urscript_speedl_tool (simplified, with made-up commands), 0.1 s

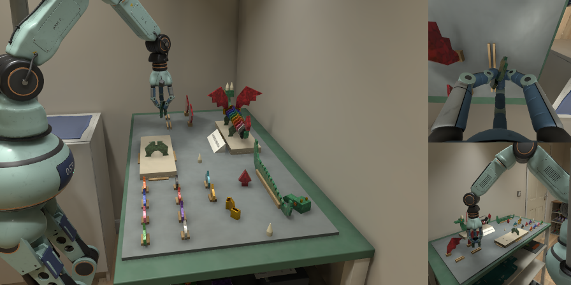R -211 414 1362, 2 100 0, -95 2 32, 2, tips 0 -12 146, 6 5 145, -6 5 145. Base. Camera 514, 0 39 92, 100 -1 0

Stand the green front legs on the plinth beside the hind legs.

speedl(in_tool([0.128, -0.056, -0.010, 0.00, 0.06, 0.64]), a=5)
rq_move(255)
set_thumb([0.000, 0.000, 0.000])
set_index([0.000, 0.000, 0.000])
set_middle([0.000, 0.000, 0.000])
set_base([0.000, 0.000, 0.00])
